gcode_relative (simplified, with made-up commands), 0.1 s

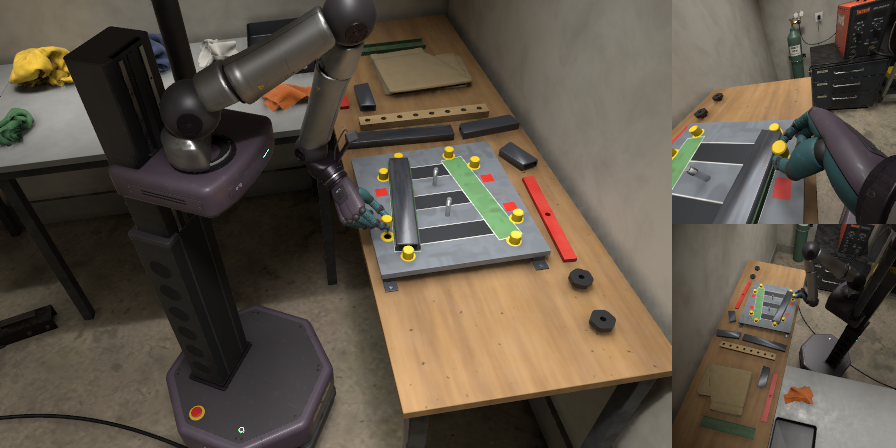R 416 132 934, 70 26 -66, 35 -94 0, 10, tips 15 30 124, 15 64 125, 7 45 63, -10 42 56, -22 42 51. Base. Camera 688 -730 1804, -30 65 -70, 93 37 -6

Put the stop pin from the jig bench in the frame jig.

G91 G1 X0.2 Y0.2 Z-2.2 A0.0 B0.0 C0.0 S0.0
